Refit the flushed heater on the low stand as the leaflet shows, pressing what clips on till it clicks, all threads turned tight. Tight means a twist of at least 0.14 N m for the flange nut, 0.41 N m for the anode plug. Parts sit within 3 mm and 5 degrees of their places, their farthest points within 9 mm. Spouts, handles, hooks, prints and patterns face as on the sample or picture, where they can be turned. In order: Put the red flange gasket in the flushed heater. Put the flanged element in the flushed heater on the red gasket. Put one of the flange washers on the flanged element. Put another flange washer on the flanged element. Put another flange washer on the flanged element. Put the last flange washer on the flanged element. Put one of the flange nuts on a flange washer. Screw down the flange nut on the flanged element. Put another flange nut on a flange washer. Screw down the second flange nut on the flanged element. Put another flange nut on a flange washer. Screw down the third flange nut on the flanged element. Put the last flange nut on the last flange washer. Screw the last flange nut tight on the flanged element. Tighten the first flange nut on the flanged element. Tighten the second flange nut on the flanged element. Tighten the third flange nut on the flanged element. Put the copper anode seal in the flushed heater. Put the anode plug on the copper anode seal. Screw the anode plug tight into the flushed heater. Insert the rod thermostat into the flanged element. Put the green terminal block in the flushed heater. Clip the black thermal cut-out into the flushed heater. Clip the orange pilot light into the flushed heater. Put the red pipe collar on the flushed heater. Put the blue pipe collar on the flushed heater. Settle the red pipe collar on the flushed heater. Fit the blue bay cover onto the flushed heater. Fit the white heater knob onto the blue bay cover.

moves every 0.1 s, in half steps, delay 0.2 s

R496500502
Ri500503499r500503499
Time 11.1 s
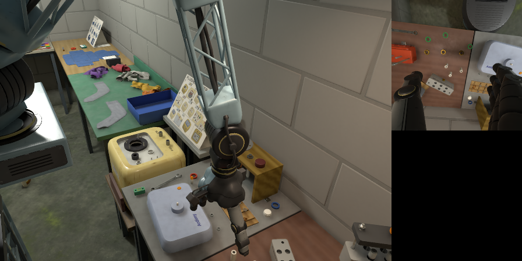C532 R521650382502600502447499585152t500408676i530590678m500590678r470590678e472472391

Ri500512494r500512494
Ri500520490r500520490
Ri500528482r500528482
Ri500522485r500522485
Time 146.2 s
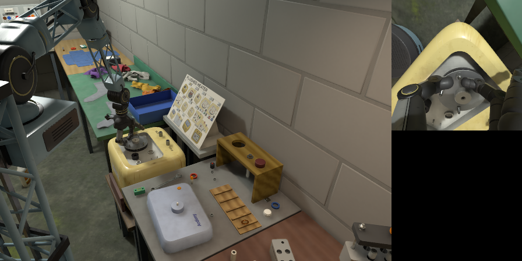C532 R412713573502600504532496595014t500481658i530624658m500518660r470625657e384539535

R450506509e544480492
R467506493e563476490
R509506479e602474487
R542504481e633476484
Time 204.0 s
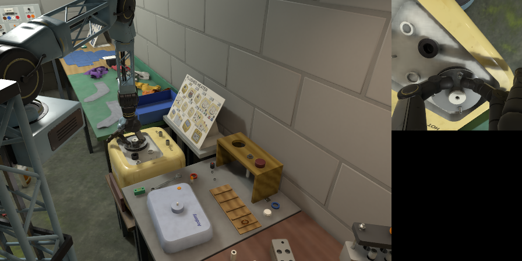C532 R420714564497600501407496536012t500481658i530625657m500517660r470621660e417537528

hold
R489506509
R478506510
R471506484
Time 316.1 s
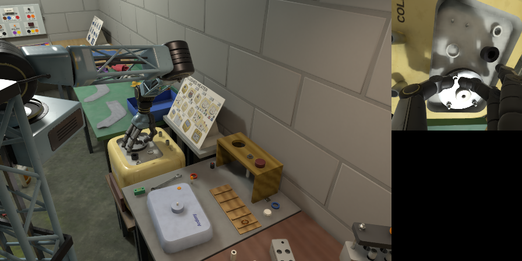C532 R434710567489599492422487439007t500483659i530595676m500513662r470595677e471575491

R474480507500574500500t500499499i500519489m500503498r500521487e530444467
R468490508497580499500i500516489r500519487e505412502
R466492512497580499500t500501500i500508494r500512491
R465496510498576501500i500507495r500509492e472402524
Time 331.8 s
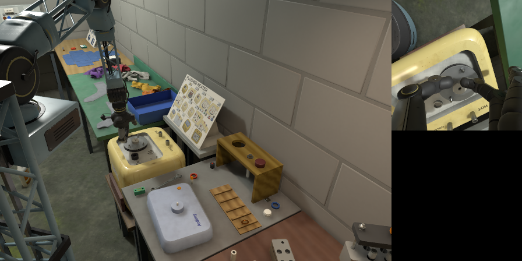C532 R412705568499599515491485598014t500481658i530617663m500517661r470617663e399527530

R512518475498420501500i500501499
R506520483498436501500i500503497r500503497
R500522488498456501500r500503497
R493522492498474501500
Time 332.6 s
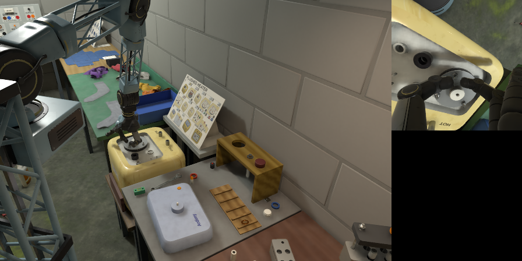C532 R417709561488599509417485554013t500481658i530622659m500517661r470619662e431533521

Rr500507494
hold
hold
hold
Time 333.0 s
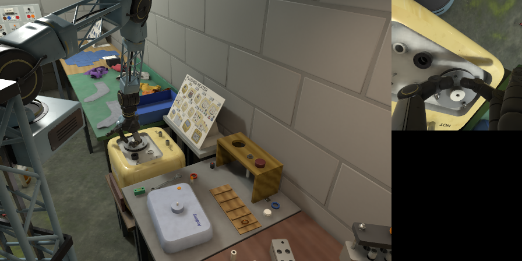C532 R417709561488599508418485555013t500481658i530622659m500517661r470618663e431534521

R494514497
R494522497
R496526497
R496522497499500498500
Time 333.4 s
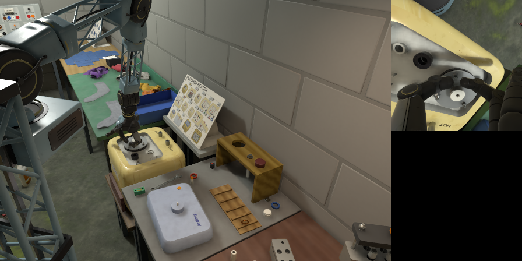C532 R417710561488599509418485555013t500481658i530622659m500517661r470625657e431534521

R496516497
hold
hold
Rt500501500i500502498m500498500
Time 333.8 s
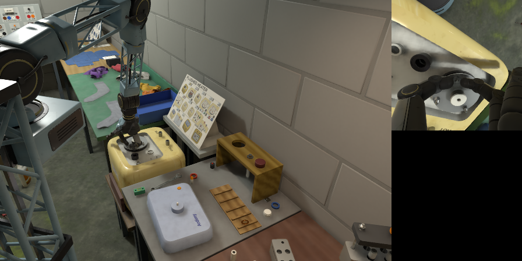C532 R417713561488599508418485555013t500481658i530622659m500517661r470625657e430537522

Rt500505500m500494500
hold
Ri500503497m500494500
Rt500499500m500499499
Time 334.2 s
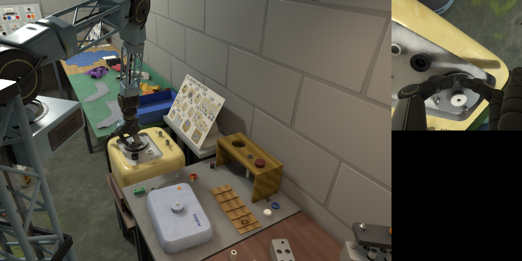C532 R417713561488599509418486555010t500482658i530622660m500515661r470625657e430537522

Rt500507495i500502498m500485491r500498502
Rt500516489i500498501m500473480r500495505
Rt500522483i500495504m500465471r500491508
Rt500522484i500493505r500491507
Rt500523484i500495504m500464471r500492506
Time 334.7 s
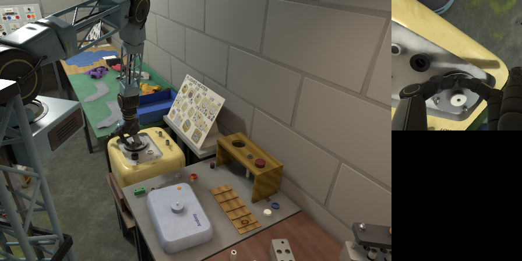C532 R417713561488599508418486555005t500484658i530619662m500513661r470623659e430537522

Ri500497502r500492506
Ri500499500r500492505
Rt500523483m500464470r500492505
R495508498498502501500
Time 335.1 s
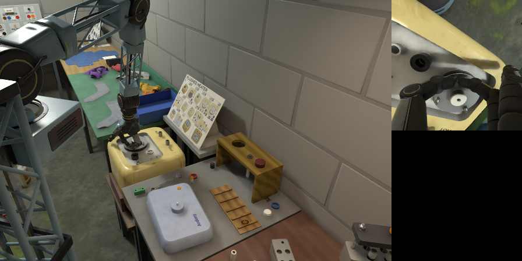C532 R417713561488599508418486555005t500485658i530609670m500513661r470613667e430537522

R495508498498520501500i500503498r500494504
R494508497499542498500r500494503
R494508497499564498500
R495508498497578499500
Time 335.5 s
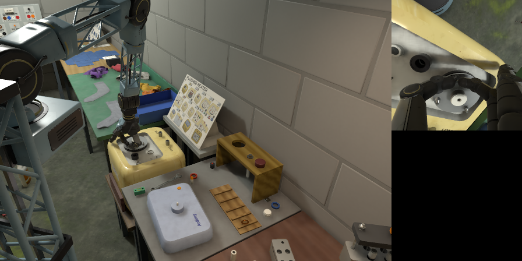C532 R417713561488599509421485559005t500485658i530603673m500513661r470605672e429536522

R496506497498586501500r500497501
R497506499499582498500r500496502
R497506499499552498500
hold
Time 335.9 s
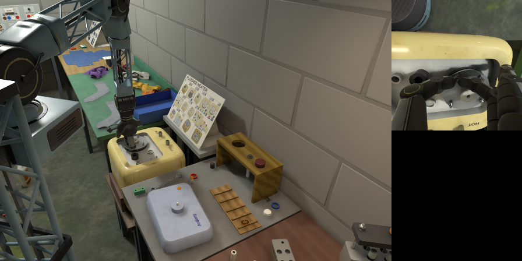C532 R417713561494599514461485591005t500485658i530604673m500513661r470599674e410533529

hold
hold
hold
hold
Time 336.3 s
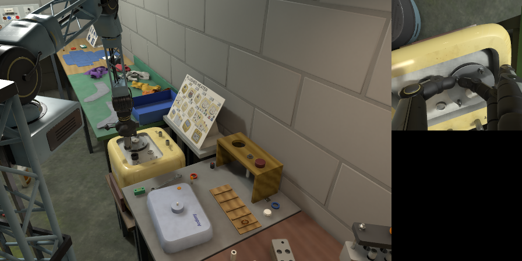C532 R417713561498599515483485597005t500485658i530604673m500513661r470596676e402533531

hold
R497506499498498501500t500517488i500503498m500472480r500499500
R496506500498492501500t500505497i500501499m500491495
R496508500498472501500t500499500i500501500m500500501r500501500
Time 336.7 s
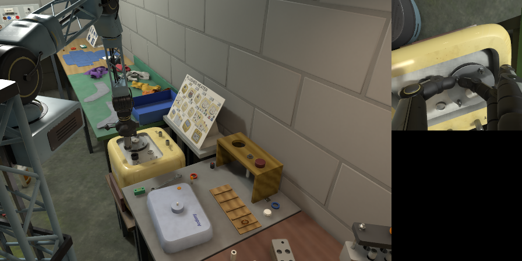C532 R417713561498599514483485597005t500485658i530604673m500513661r470596676e402532531

R495508498500450500500m500501500r500501500
R495508498500432500500t500499500
R494510497498420501500t500498500i500501499m500502500
R495508498498414501500t500496500i500502499m500504500r500503498
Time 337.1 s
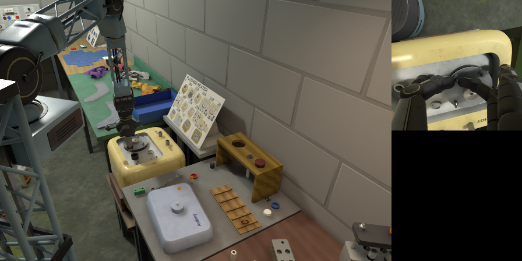C532 R417713561495599514465485593006t500484659i530603674m500513662r470596676e407533530

R496506500499416503500t500495500i500501500m500505500e743552386
R496506500499418503500t500499500i500506496m500500499r500510495
R498506501501440502500t500506499i500519485m500493498r500527482
R497506499500472500500m500493498
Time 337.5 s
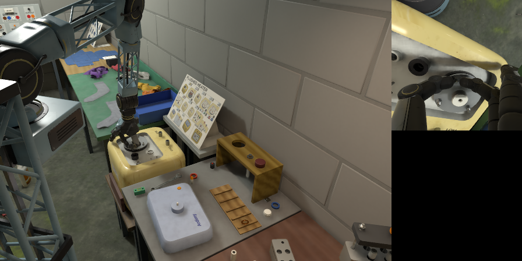C532 R416713561489599508419486557013t500481659i530605672m500517662r470598675e429537523

Rm500494499
Rt500501500m500500499
R492508498498502501500t500509494i500498501m500485491r500499500
Rt500517488i500493506m500473480r500495504
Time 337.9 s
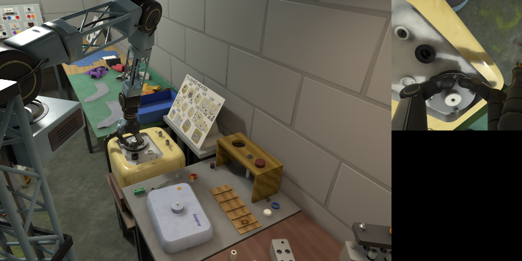C532 R417713561487599505406486532006t500484658i530623659m500513661r470623659e440541517

Rt500523483i500492506m500465472r500492506
Ri500492506r500492506
Rt500523483i500492506r500492506
Ri500492505m500465471r500492505
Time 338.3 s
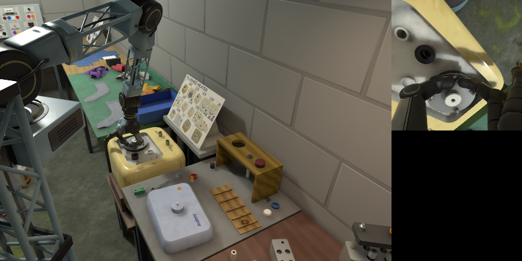C532 R417713561487599505407486533005t500484658i530618662m500513660r470620661e441541517

Ri500492505r500492505
Ri500492505r500492505
Ri500492505r500492505
R494508497498512501500i500492504r500492505
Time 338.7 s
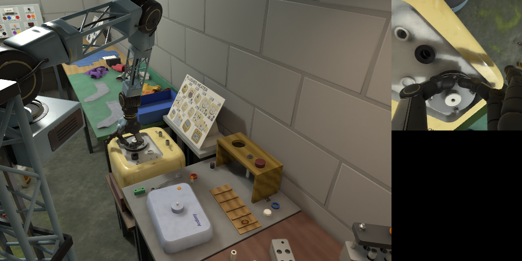C532 R417713561487599505407486533005t500484659i530609668m500512661r470610668e440541517

R494510497498532501500i500491504r500492504
R493510495497552499500i500493504r500492504
R493510495499570498500
R493510495499578498500
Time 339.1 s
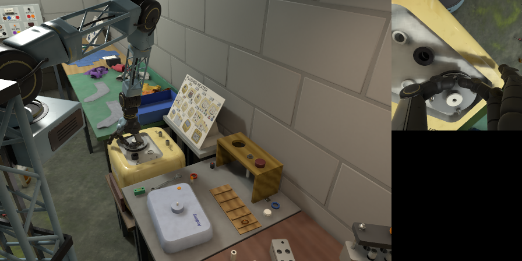C532 R417713561487599506411485542005t500484658i530599674m500512661r470601674e438540518

R493510495497582499500
R494508497497582499500
R494508497499582498500
R495508498499562498500
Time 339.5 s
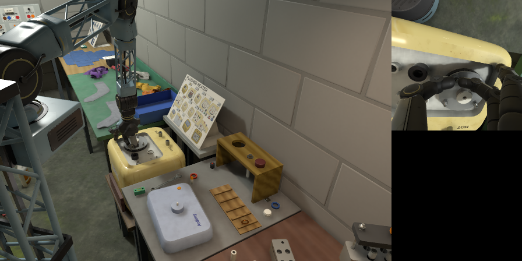C532 R417713561492599512444485582005t500484659i530595676m500512661r470595676e417533527

hold
hold
R496508497498500501500
hold
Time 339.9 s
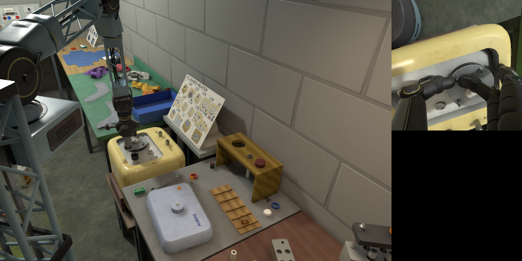C532 R417713561498599515482485597005t500484659i530595677m500512661r470595676e403532531

hold
R496500500502500499500
hold
hold
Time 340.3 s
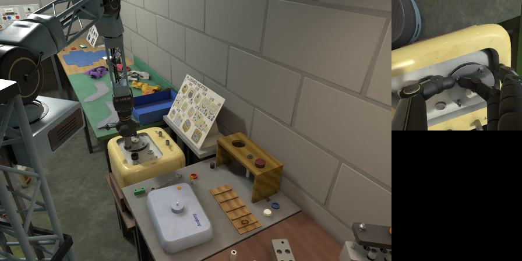C532 R417713561497599514482486597005t500484659i530595677m500513661r470595676e403532531

hold
R496506500498498501500t500517488m500473481
R495508498497492499500t500505497m500491496
R495510498497472499500t500499500m500500501
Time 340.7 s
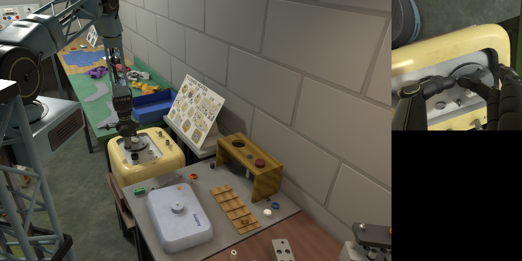C532 R417712561498599515482485597005t500484659i530595677m500512661r470595676e402532531

R495510498498452501500m500501500
R494510497499432503500t500499500
R495510496498418501500t500499500m500502500
R496510497498414501500t500496500m500504500
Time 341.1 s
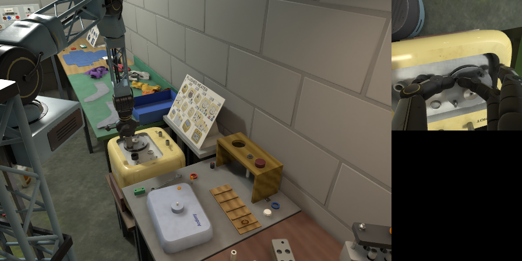C532 R416713561495599514465486592006t500483659i530595677m500512662r470595676e407533530

R497508499498418501500i500511494m500505499r500511494
R498506501501420502500t500497499m500503499r500517491
R496506500501438502500t500502499i500528481m500493499r500528481
R495506498498470501500t500502499m500494499r500521485
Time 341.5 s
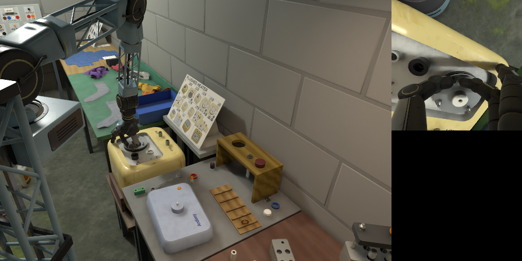C532 R416713561489599508419486557012t500481659i530597676m500516661r470597675e430537522

Rm500494499
Rm500499499
Rt500506497i500499501m500491495r500498501
Rt500514492i500493506m500480486r500493506
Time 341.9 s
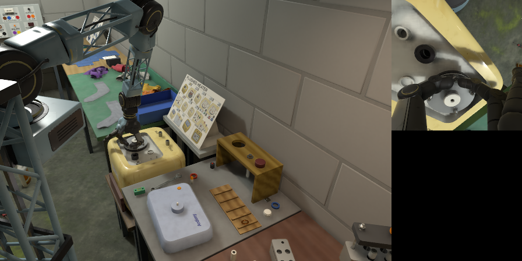C532 R416713561487599505406486531007t500481658i530623658m500512660r470623658e441542517

Rt500521486m500469476r500493506
R497506499500500500500t500522485i500492506m500466473r500492506
Rt500523485i500492506m500465472r500492506
Rt500523484i500492506r500492506
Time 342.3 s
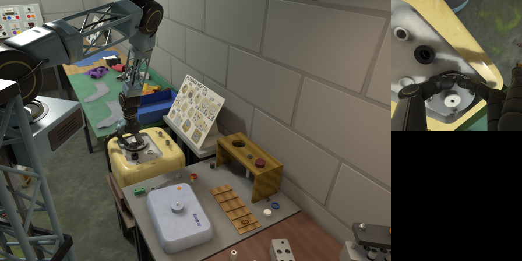C532 R416713561486599505406486532006t500483658i530619662m500512660r470619662e441542517

Ri500492505m500464471r500492505
Ri500492505m500464470r500492505
Ri500492505r500492505
R495508498500510500500i500492505r500492505
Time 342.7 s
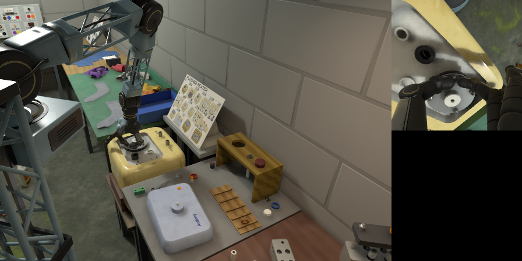C532 R417713561486599505406485532005t500483658i530610668m500512661r470610668e441542517

R495508498498530501500i500493504r500492504
R495510498497552499500
R494510497497568499500
R494510497499578498500i500498501r500497501
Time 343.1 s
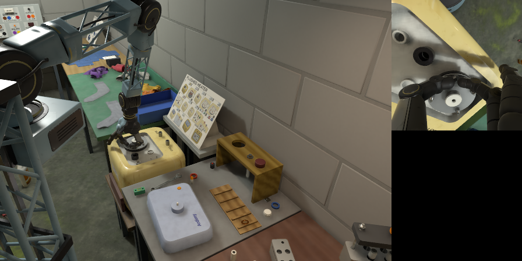C532 R417713561486599506410485540005t500483658i530601674m500512661r470600674e439540518

R495510496499582498500
R496508497497582499500
R496508497497580499500
R496508497497562499500
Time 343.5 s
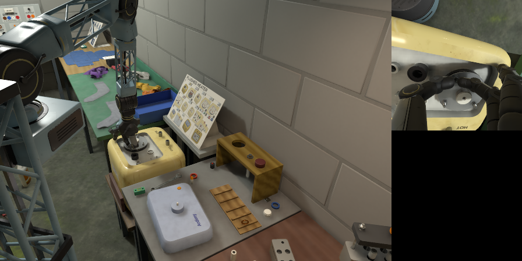C532 R416713561491599513443485581005t500483658i530598675m500512661r470596676e416533527

R498508496497532499500
hold
hold
hold
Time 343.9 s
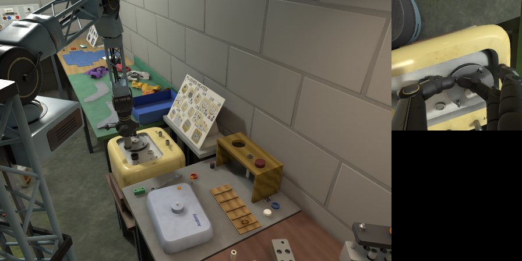C532 R416713561498599515483485597005t500484658i530598675m500512661r470595676e403532531

R498502501500500500500
hold
hold
hold
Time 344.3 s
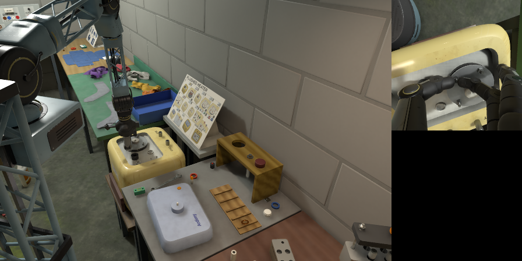C532 R416713561497599515484485598005t500484659i530598675m500511661r470595676e402532531

R497506499499494498500t500520486i500499500m500468474
R498508496497488499500t500509495m500485491
R498510496498470501500t500499500i500501500m500499500
R498510496498452501500i500501500m500501500
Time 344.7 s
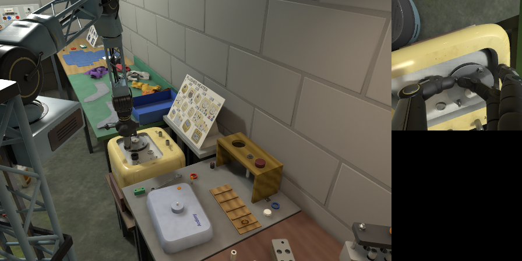C532 R416713561498599515483485597005t500483659i530597676m500511661r470595676e401532531

R497510495498432501500t500499500
R495510496498420501500t500498500m500501500
R496510497498414501500t500497500m500502500
R496508500498416501500t500496500i500506497m500505499r500507497
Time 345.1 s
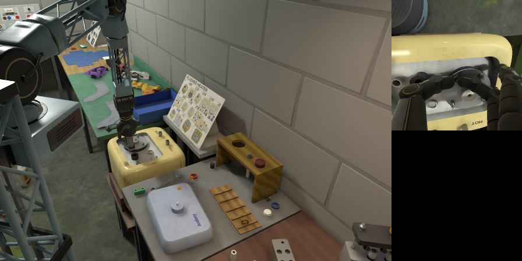C532 R416713561494599513454486588007t500483658i530598675m500513662r470595676e412533529

R496506502499418503500t500501500i500520487m500501499r500523486
R496504502501440502500t500506500i500526482m500498499r500529481
R497504499501472502500t500507499m500499499
Rt500506499
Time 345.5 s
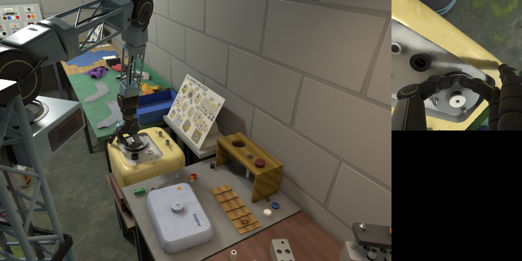C532 R416713561488599506412486546013t500480658i530604672m500516661r470603673e436539519

R492508498t500500499m500499499r500503497
Rt500506496i500499500m500489495r500498502
Rt500514491i500496503m500477486r500494505
Rt500521485i500493506m500468476r500493506
